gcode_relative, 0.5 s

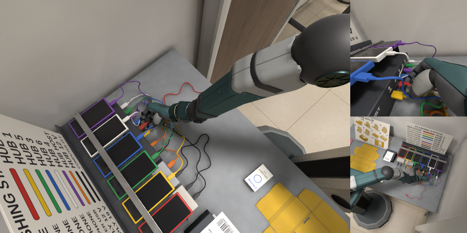R 563 497 41, 4 76 -65, 100 -7 -3, 3, tips 13 36 124, 15 61 125, 7 45 63. Base. Camera 320 502 719, 27 -16 -95, -64 -77 -5

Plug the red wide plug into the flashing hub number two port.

G91 G1 X-0.9 Y2.2 Z-0.8 A0.0 B0.1 C0.4 S0.0
